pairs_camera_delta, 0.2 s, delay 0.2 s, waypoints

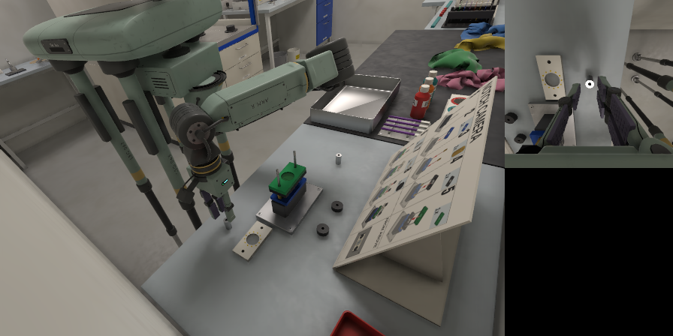R -69 107 621, 17 75 64, -78 -30 55, 28. Base. Camera 532, -16 -75 -64

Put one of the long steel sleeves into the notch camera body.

position x=+0 y=+3 z=+3 rotation rx=-0.2 ry=-0.6 rz=+0.5 | base forward=+0 left=+0 turn_left=+0.0
